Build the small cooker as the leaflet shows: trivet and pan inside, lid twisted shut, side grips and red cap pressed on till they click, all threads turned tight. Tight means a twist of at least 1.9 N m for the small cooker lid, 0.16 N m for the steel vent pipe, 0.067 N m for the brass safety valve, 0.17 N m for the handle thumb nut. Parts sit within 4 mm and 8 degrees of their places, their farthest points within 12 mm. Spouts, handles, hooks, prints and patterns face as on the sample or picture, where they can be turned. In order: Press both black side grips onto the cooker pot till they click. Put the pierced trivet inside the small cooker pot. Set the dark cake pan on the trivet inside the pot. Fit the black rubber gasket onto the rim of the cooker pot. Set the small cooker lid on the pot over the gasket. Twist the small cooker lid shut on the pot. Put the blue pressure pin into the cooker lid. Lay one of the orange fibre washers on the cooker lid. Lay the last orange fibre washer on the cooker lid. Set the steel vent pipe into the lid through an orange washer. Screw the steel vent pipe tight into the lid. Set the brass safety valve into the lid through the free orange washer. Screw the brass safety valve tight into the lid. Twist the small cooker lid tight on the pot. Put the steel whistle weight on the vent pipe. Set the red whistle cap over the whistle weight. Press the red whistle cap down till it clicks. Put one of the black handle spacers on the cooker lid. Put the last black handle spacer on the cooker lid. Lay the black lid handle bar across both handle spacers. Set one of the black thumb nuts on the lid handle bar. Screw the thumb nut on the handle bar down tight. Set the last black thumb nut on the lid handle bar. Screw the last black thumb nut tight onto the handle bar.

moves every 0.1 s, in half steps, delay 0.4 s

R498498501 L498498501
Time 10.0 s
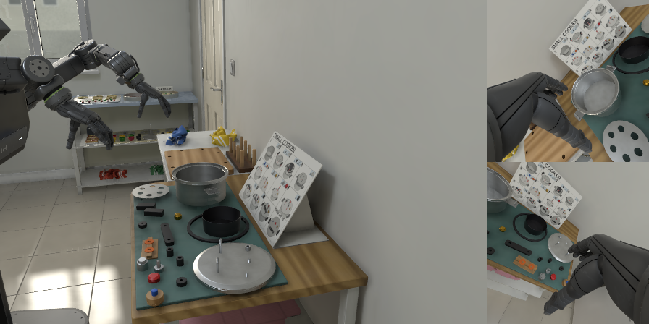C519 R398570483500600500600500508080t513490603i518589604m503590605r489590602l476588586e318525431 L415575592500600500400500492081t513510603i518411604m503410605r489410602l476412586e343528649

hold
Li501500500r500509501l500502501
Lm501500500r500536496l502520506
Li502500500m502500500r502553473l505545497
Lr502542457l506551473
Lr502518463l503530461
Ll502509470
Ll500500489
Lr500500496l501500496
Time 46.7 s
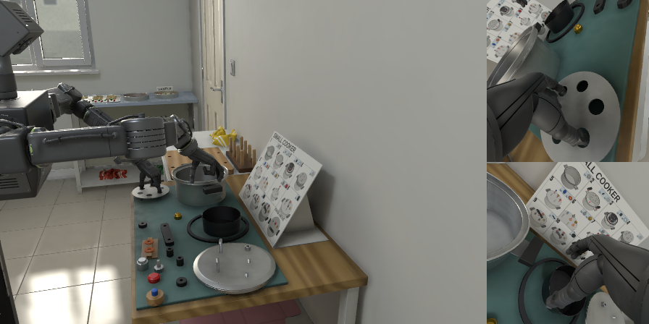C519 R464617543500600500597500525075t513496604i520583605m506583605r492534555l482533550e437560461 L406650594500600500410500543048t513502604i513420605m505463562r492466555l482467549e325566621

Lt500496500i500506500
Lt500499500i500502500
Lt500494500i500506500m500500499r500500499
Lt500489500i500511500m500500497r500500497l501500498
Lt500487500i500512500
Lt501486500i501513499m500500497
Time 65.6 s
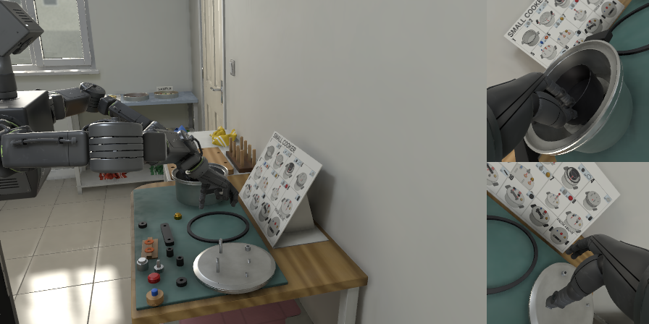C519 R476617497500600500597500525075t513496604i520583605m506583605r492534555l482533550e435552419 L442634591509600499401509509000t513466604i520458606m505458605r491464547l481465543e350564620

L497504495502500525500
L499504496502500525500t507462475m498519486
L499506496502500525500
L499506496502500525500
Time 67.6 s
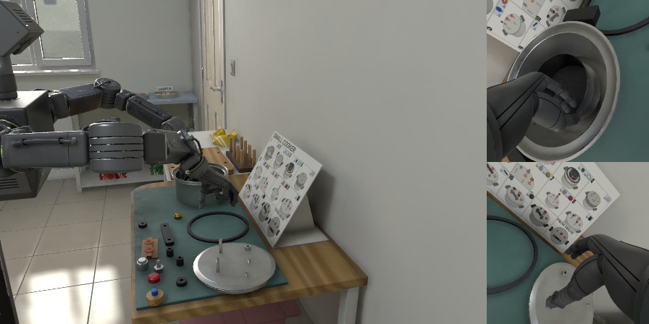C519 R476617497500600500597500525075t513496604i520583605m506583605r492534555l482533550e435552419 L441637590471596503405471508013t513475604i520449605m505450604r491464549l481465544e366560615

Lr500500502l500500501
hold
hold
L498480500l501500501
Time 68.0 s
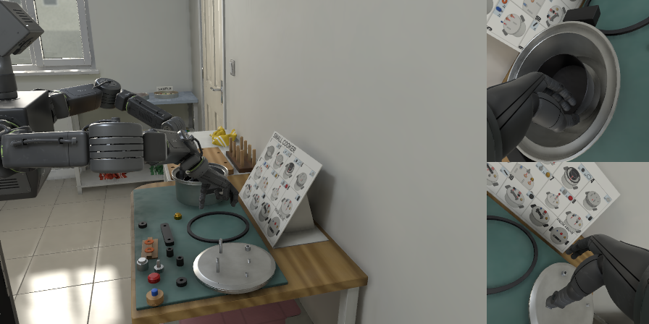C519 R476617497500600500597500525075t513496604i520583605m506583605r492534555l482533550e435552419 L441637590471596503405471508013t512474604i520448605m505448605r492467554l482467549e366560615

L498458500
L499432498
L497418497e487468503
L499422498e489468502
L499438498
L499462498
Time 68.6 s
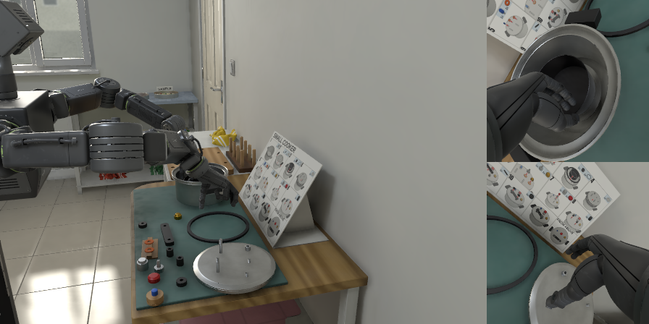C519 R476617497500600500597500525075t513496604i520583605m506583605r492534555l482533550e435552419 L441633591471596503405471508013t512474604i520448605m505448605r492467555l482467550e364558616

L499480498
hold
hold
hold
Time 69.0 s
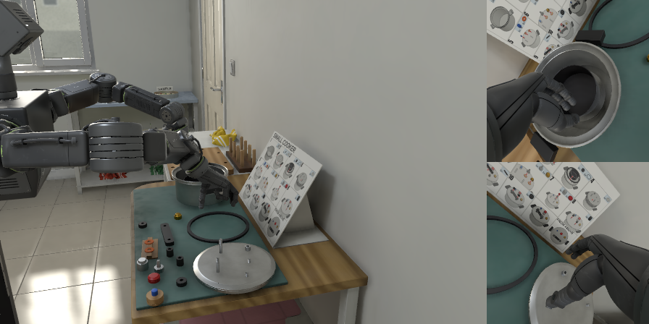C519 R476617497500600500597500525075t513496604i520583605m506583605r492534555l482533550e435552419 L441620590471596503405471508013t512474604i520448605m505448605r492467555l482467550e363554616

hold
Lt500504501i500494501m500503498
Lt500515502i499482502m499512488
Lt500527501i497472501m499515474
Lt500531498i494471497m500510466
Lt500523497m501503475
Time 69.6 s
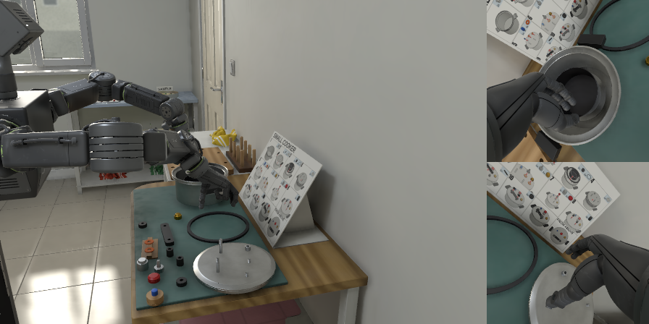C519 R476617497500600500597500525075t513496604i520583605m506583605r492534555l482533550e435552419 L441620590471596503405471508013t512474604i520448605m505448605r492467555l482467550e363554616

Li496492497m501500488
Lm500501495
Lm500500496
hold
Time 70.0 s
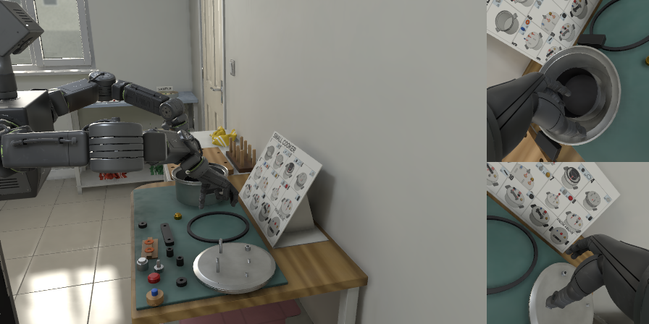C519 R476617497500600500597500525075t513496604i520583605m506583605r492534555l482533550e435552419 L441620590471596503405471508054t512506605i515415605m505463569r492467555l482467550e363554616

hold
L500488484499500496500t500492501i499504501
L502478466500500492500t501489498i500510495
L507476436499500487500t500486492i500511491
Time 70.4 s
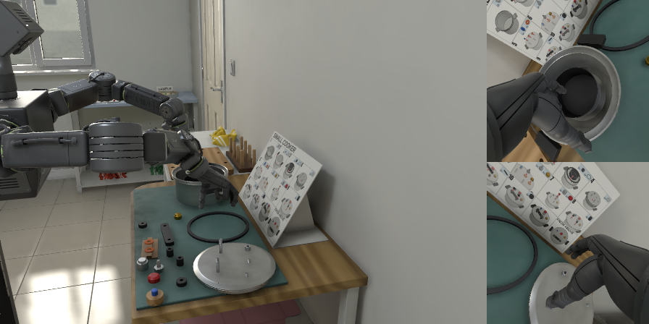C519 R476617497500600500597500525075t513496604i520583605m506583605r492534555l482533550e435552419 L441620590471596503405471508059t512511603i513414605m505464563r492467555l482467550e363554616

L509484408500500484500t500487487i500509487
L514496386498500483500t500490489i500508490e541490481
L514506376498500481500t501489494i501510495
L515516374498500483500t501490498i501510498
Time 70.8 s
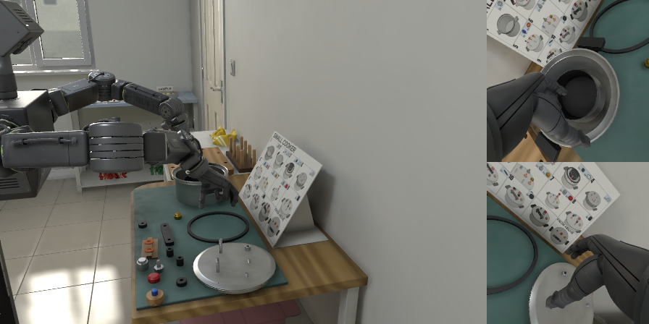C519 R476617497500600500597500525075t513496604i520583605m506583605r492534555l482533550e435552419 L442618587474596503404474508045t513501603i513423604m505463562r492467555l482467550e363553616

L515526374498500483500t501489499i501510499
L514536376498500483500i501505500
L514542378496500483500t500499500i500501500e577526452
L513554384497500485500t500500499i501506498m500500499r500500499l500500499
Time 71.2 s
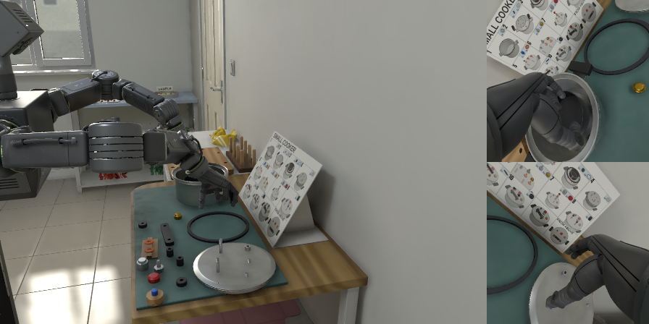C519 R476617497500600500597500525075t513496604i520583605m506583605r492534555l482533550e435552419 L445618566485599502402484508022t514484591i513437592m505463562r492467555l482467550e371552612

L513564390497500485500t500504500i500502500m501500500r500499500l500501500
L509576408499500487500t500499500m500500501
L507580428498500489500t500491497i501507497m500500499r500500499l500500499
L503574453t500499500i500499500m499500500r500500501l500499500e533554463
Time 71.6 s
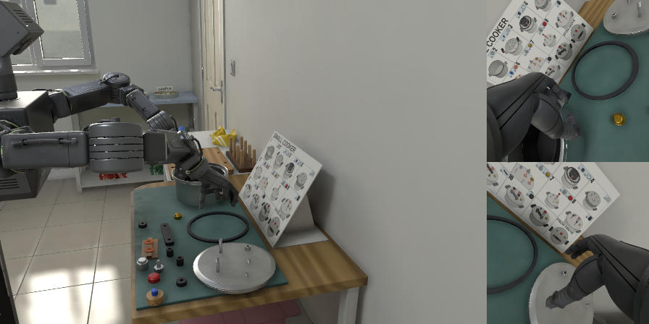C519 R476617497500600500597500525075t513496604i520583605m506583605r492534555l482533550e435552419 L448625546494600501401493508013t514479590i514443591m505463562r492467555l482467550e383556605

L502558474t500500501r500500501
L501536488i499496502m500500501r500500501l500500501
hold
hold
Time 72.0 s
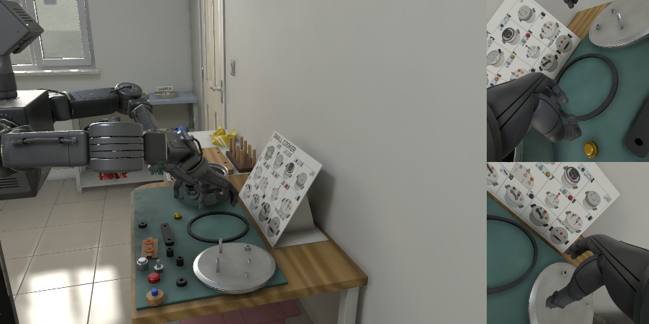C519 R476617497500600501597500525075t513496604i520583605m506583605r492534555l482533550e435552419 L450636533499600501400499508006t514475589i515448590m505463562r492466555l482467549e392566596

hold
hold
hold
hold
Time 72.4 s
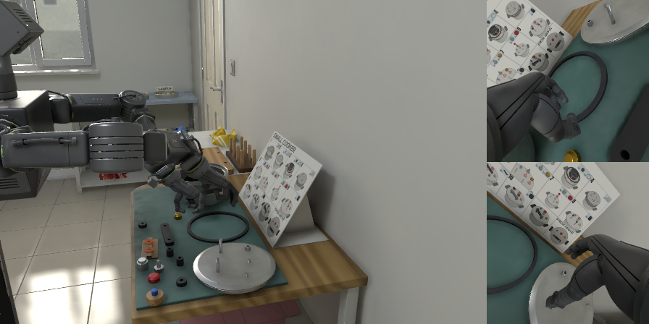C519 R476617497500600501597500525075t513496604i520583605m506583605r492534555l482533550e435552419 L450643531500600501400500508010t514477591i514444592m505464562r492466556l482467550e394569595

hold
L496500501
hold
hold
L498498501
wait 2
L500512500
L500526500
L500540498
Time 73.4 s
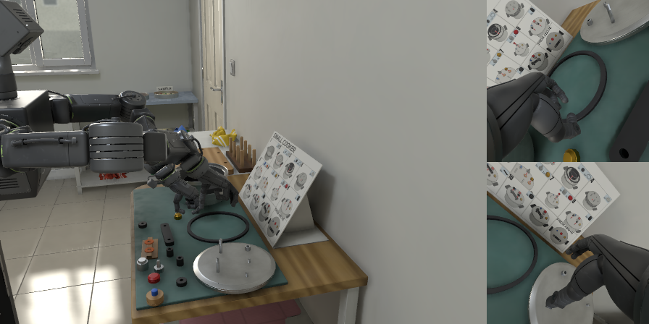C519 R476617497500600501597500525075t513496604i520583605m506583605r492534555l482533550e435552419 L450643531500600501400500508011t514477591i514444592m505464562r492466556l482467550e394569595

L502546500
L500544500
L500536502
L498522500
hold
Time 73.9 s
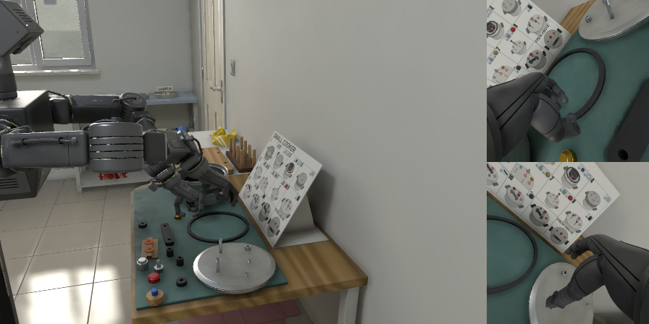C519 R476617497500600501597500525075t513496604i520583605m506583605r492534555l482533550e435552419 L450648531500600500400500508011t514477591i514444592m505464562r492466556l482467550e394573594

hold
Lt500497500i500503500
Lt501495500i501505500
Li501505500
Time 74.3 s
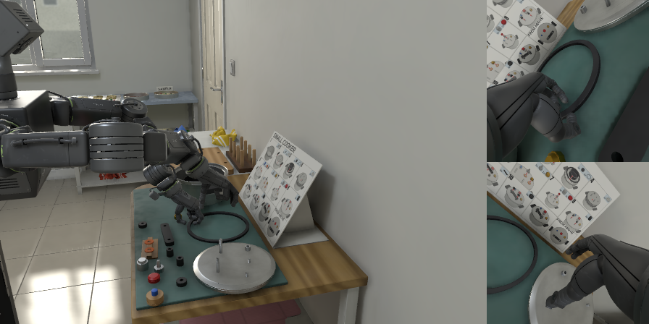C519 R476617497500600501597500525075t513496604i520583605m506583605r492534555l482533550e435552419 L451653531500600501400500508011t514477591i514444592m505464562r492466556l482467550e394576593

Li500505500
Lt500499500i501505500
Lt500499500i501505500
Lt500498500i501505500
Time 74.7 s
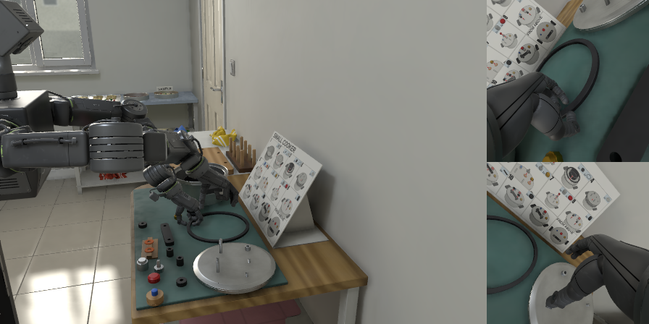C519 R476617497500600501597500525075t513496604i520583605m506583605r492534555l482533550e435552419 L451653531500600501400500508004t515473591i515449592m505464562r492466556l482467550e394576593

Lt499497500i500505500
Lt499495500i500506499
Lt500495499i500501499
Lt501497498i501504497
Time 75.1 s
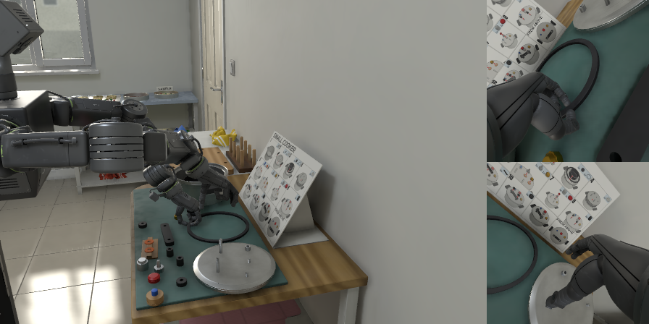C519 R476617497500600501597500525075t513496604i520583605m506583605r492534555l482533550e435552419 L451653531500600500400500508000t514472591i516454593m505464562r492466556l482467550e394576593

Lt501494496i502508495m500500498r500500498l501500498
Lt501492495i502510494m500500497
Li501509495r500500497l501500498
Lm500500497l501500498
Lr500500498
Lm500500497r500500498l500500498
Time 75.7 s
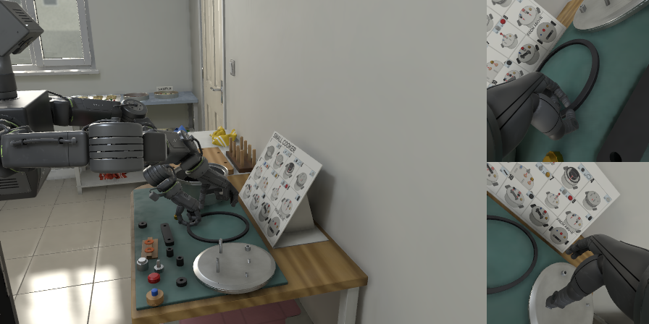C519 R476617497500600501597500525075t513496604i520583605m506583605r492534555l482533550e435552419 L451653531500600500400500508000t515471591i516454592m505463561r492466555l482467549e394576593

Lr500500498l500500498
Lm500500497r500500498l500500498
R498490500504496501500 L498490500r500500498l500500498
R498476500510490502500 L500474500m500500498r500500498e504478501
R499462498519482506500 L506450499m500499498r500499498l500499499e506464501
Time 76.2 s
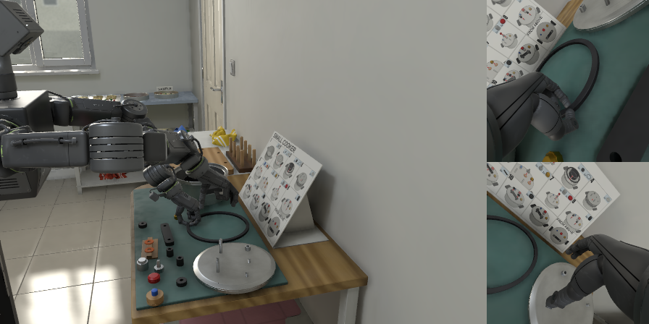C519 R476617497500600501597500525075t513496604i520583605m506583605r492534555l482533550e435552419 L451653531500600501400500508000t515470590i516455592m505463556r492466551l482467546e394576593

R499454496530474511500 L513428499l500499499e505452503
R501452494538466515500 L526408496e505442503
R502456492543462520500 L540392495r499499499l500499499e512432494
R504462493544460523500e484516463 L555386494e513430487
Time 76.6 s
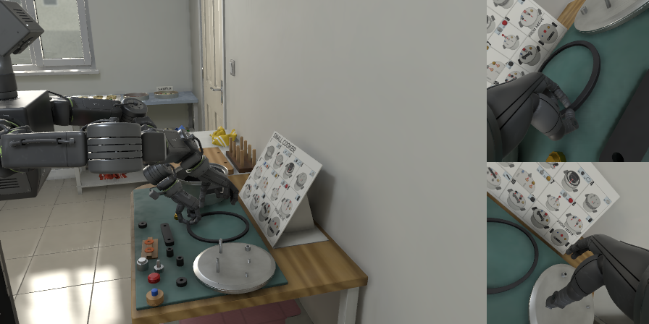C519 R476614497498600505595500530075t513496604i520583605m506583605r492534555l482533550e434552416 L451650531500600500400500508000t515470590i516455592m505463554r492466549l482467544e394573593

R505470495542462522500e485534468 L565386495t501493497e517436481
R507478497537468519500 L574390492r500499499e519442472
R502490499529476517500 L580396492e523450462
R500498498518484510500 L582396492e522452460
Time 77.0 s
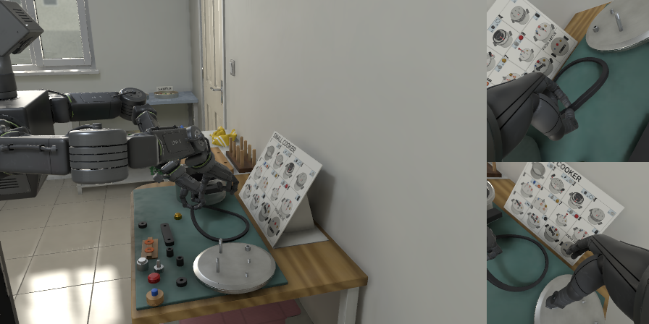C519 R475607497484596525587502549075t513496604i520583605m506583605r492534555l482533550e429553407 L457633531500600501400500508000t514470590i516454593m505462553r491465547l482465543e396563593

R498500500 L578394493e523456456
R498498500503496503500 L563388494e515454462
R496498501 L540380497e506452473
L518374500e498450483
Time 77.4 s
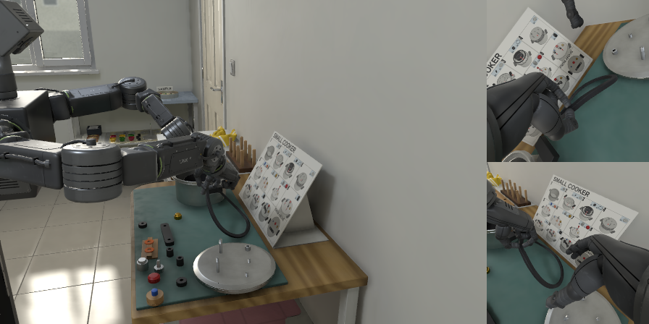C519 R476605497469587538578500563075t513496604i520583605m506583605r492534555l482533550e428559404 L471616529499600501400499508000t514470590i516454593m505462553r491464547l482465543e399553587

L505374505e492450490
L499382512e486454497
R498498501 L495394521e485462503
L490412535e478468513
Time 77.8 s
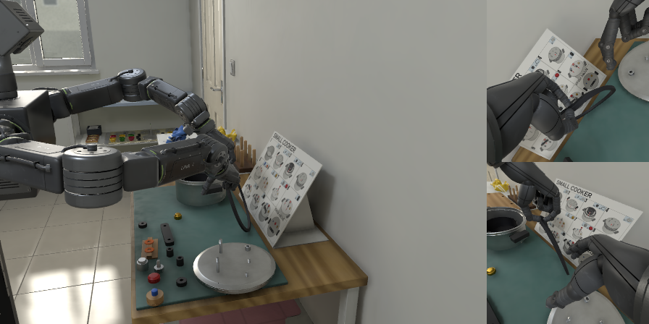C519 R476605496467586538577500564075t513496604i520583605m506583605r492534555l482533550e428560404 L480594529500600501400500508000t514470590i515454593m505462553r491464547l482465543e401545582

L485426548e474474523
L477438562e467480535
L468448577e460488548
L461458589e451494559
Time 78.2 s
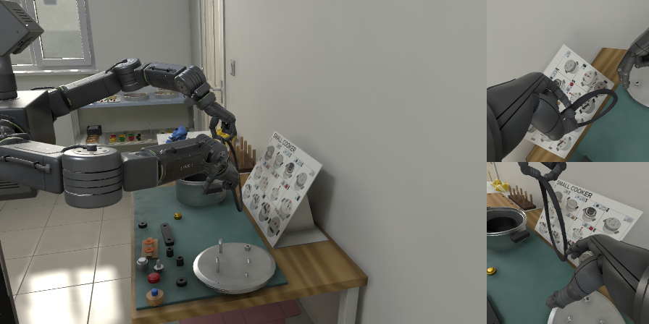C519 R476605496468586538577500564075t513496604i520583605m506583605r492534555l482533550e429560404 L479578531500600501400500508000t514470590i515454593m505462553r491464547l482465543e398538583

L456466601e444502565
L452472608e439506566
L449480613e436512565
L449488613e432514562
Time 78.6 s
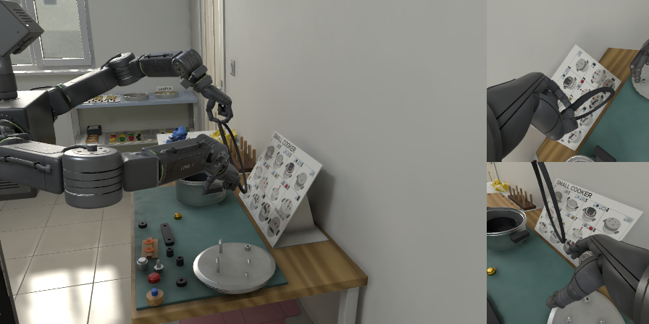C519 R476605497467586538577500564075t513496604i520583605m506583605r492534555l482533550e429560404 L475569543500600501400500508000t514470590i515454593m505462553r491464547l482465543e391535590

L449496611
L453506606500500500500
L455516598
L462518586
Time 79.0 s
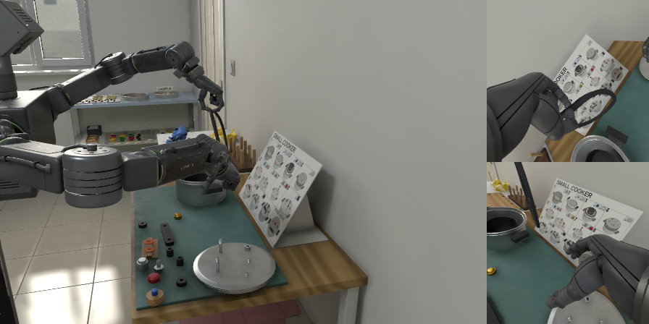C519 R476605497467586538577500564075t513496604i520583605m506583605r492534555l482533550e429560404 L467565562500600500400500508000t514470590i515454593m505462553r491464547l482465543e380536602

L467512572
L472504557
L478500542
L485498529
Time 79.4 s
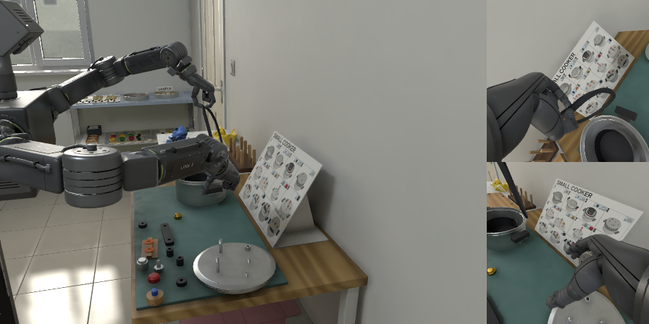C519 R476605497468586538577500564075t513496604i520583605m506583605r492534555l482533550e429560404 L460567579500600500400500508000t514470590i515454593m505462553r491464547l482465543e369541611

L490498518
L494498509
hold
hold
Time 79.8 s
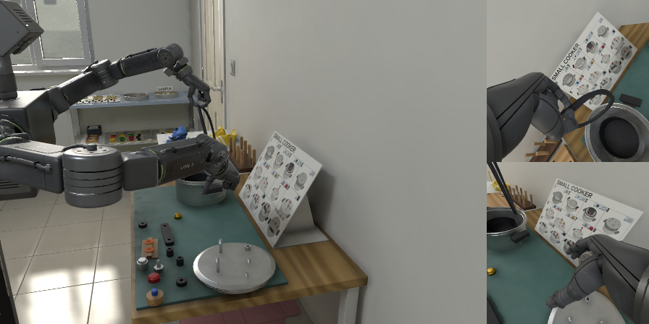C519 R476605497468586538577500564075t513496604i520583605m506583605r492534555l482533550e429560404 L456568588500600500400500508000t514470590i515454593m505462553r491464547l482465543e364543614

hold
hold
hold
hold
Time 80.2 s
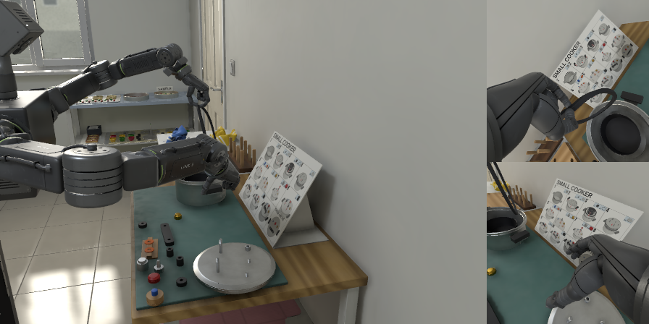C519 R476605497468586538577500564075t513496604i520583605m506583605r492534555l482533550e429560404 L456568589500600500400500508000t514470590i515454593m505462553r491464547l482465543e364543614

hold
L497498497
hold
hold
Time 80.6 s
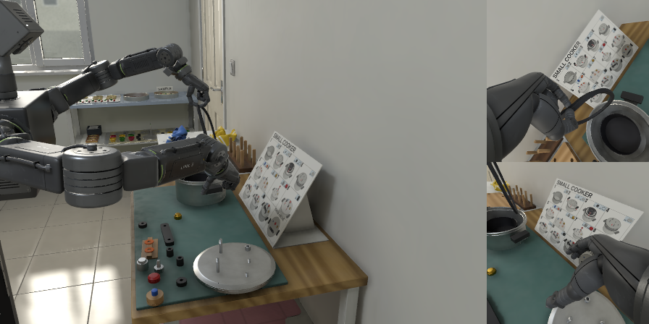C519 R476605497468586538577500564075t513496604i520583605m506583605r492534555l482533550e429560404 L456568589500600500400500508000t514470590i515454593m505462553r491464547l482465543e364543614

hold
hold
hold
hold
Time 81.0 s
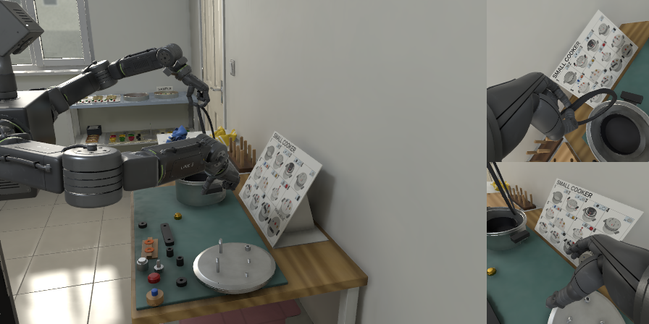C519 R476605497468586538577500564075t513496604i520583605m506583605r492534555l482533550e429560404 L456568588500600500400500508000t514470590i515454593m505462553r491464547l482465543e364543614

hold
L500512500
L504524501e502504500
L505536503e500508502
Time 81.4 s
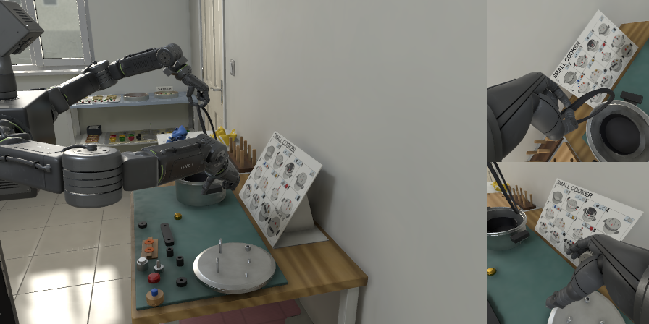C519 R476605497468586538577500564075t513496604i520583605m506583605r492534555l482533550e429560404 L456568588500600500400500508000t514470590i515454593m505462553r491464547l482465543e364543614

L507538504
L514530503
L520516501
L527502498
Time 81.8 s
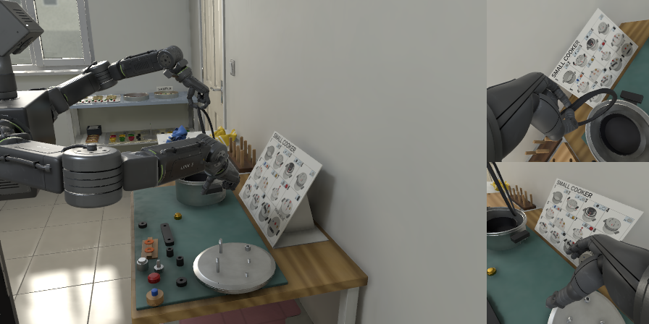C519 R476605497468586538577500564075t513496604i520583605m506583605r492534555l482533550e429560404 L457571589500600500400500508000t514470590i515454593m505462553r491464547l482465543e364544614

L528494494
L528490496
L526488496
L523490497
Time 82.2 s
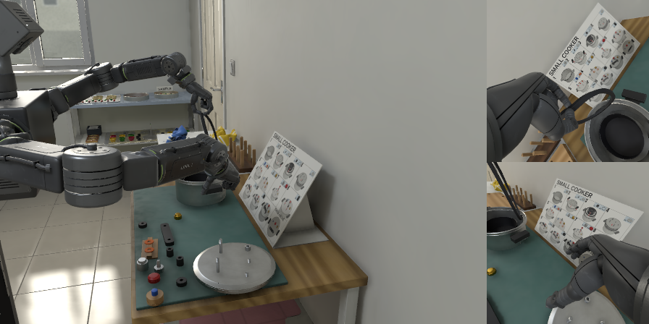C519 R476605497468587538577500564075t513496604i520583605m506583605r492534555l482533550e429560404 L461575589500600500400500508000t514470590i515454593m505462553r491464547l482465543e366545613

L521490497
L519492496
L517492496
L515494497
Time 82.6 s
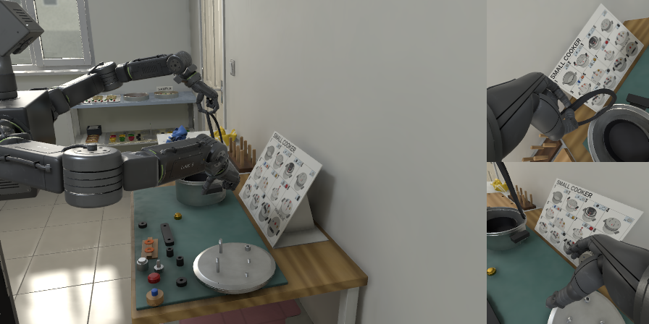C519 R476605497468586538577500564075t513496604i520583605m506583605r492534555l482533550e429560404 L465574589500600500400500508000t514470590i515454593m505462553r491464547l482465543e370544611

L515496499
L511502498
L506506499
hold
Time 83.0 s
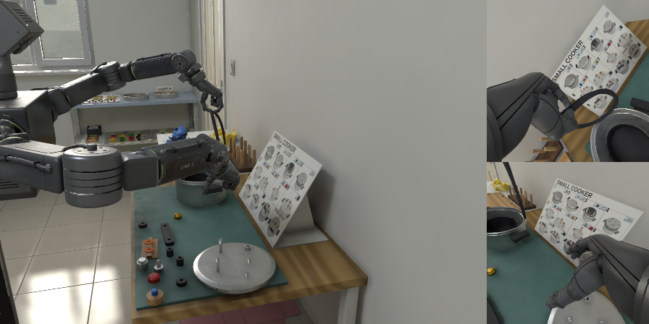C519 R476605497468586538577500564075t513496604i520583605m506583605r492534555l482533550e429560404 L468573588500600500400500508000t514470590i515454593m505462553r491464547l482465543e374544609

hold
hold
hold
L490514500
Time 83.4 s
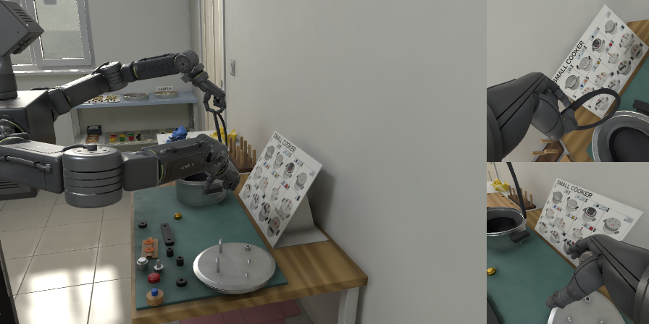C519 R476605497468586538577500564075t513496604i520583605m506583605r492534555l482533550e429560404 L470574588500600500400500508000t514470590i515454593m505462553r491464547l482465543e375544608

L482530500
L471544501e477516517
L460552503e466518523
L443558505e452524530
L427564506e441528533
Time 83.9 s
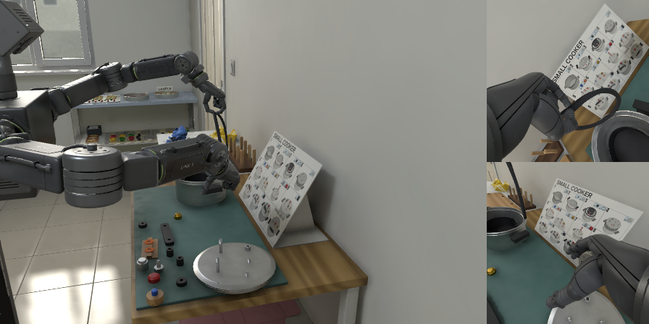C519 R476605497468586538577500564075t513496604i520583605m506583605r492534555l482533550e429560404 L469577588500600500400500508000t514470590i515454593m505462553r491464547l482465543e374545609

L417568505e433530534
L414570507
L417574505
L421576506
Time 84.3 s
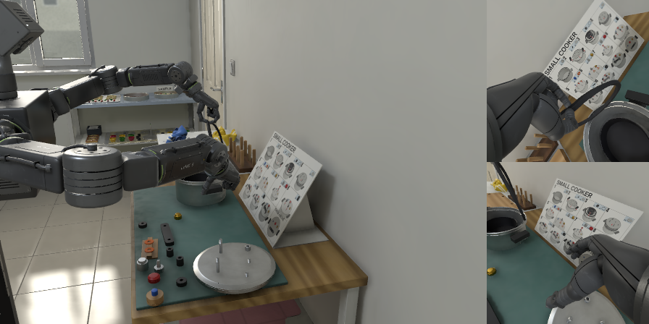C519 R476605497467586538577500564075t513496604i520583605m506583605r492534555l482533550e429560404 L461586589500600501400500508000t514470590i515454593m505462553r491464547l482465543e366549614

L427578506
L435580505
L446578502
L454576502
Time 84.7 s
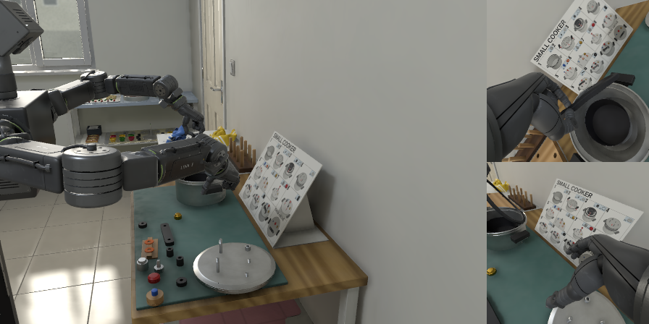C519 R476605497468586538577500564075t513496604i520583605m506583605r492534555l482533550e429560404 L447598591501600501400501508000t514470590i515454593m505462553r491464547l482465543e353554619

L463568502
L471560501
L477550501
L482544500
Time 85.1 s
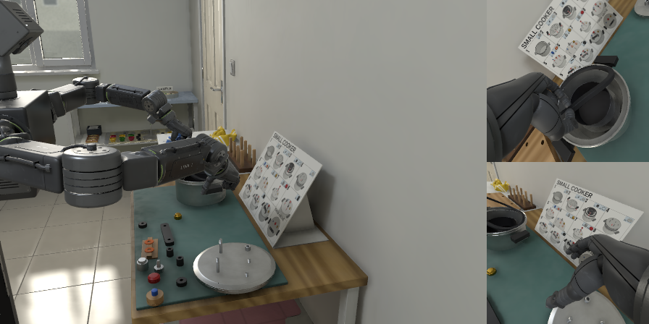C519 R476605497468586538577500564075t513496604i520583605m506583605r492534555l482533550e429560404 L437613591500600500400500508000t514470590i515454593m505462553r491464547l482465543e345559621

L486538499
L488534499
L490532500
L490528500
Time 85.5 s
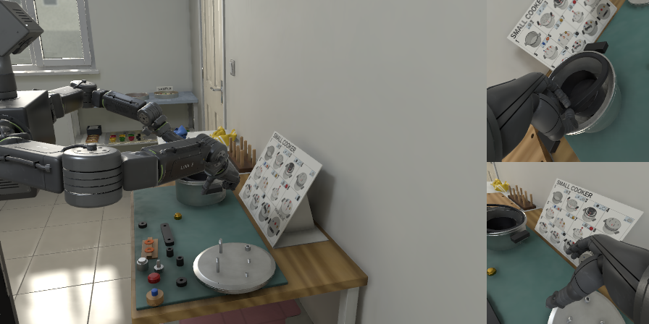C519 R476605497468586538577500564075t513496604i520583605m506583605r492534555l482533550e429560404 L434621592500600500400500508000t514470590i516454593m505462553r491464547l482465543e342562622

L494518499
hold
L498502500
hold
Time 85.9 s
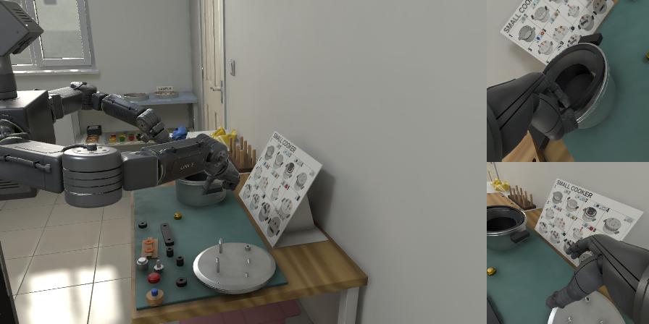C519 R476605497468586538577500564075t513496604i520583605m506583605r492534555l482533550e429560404 L432627592500600500400500508000t514470590i516455593m505462553r491464547l482465543e341564622

hold
hold
hold
hold
Lt501496498i501504497m500500502r500500501l500500501
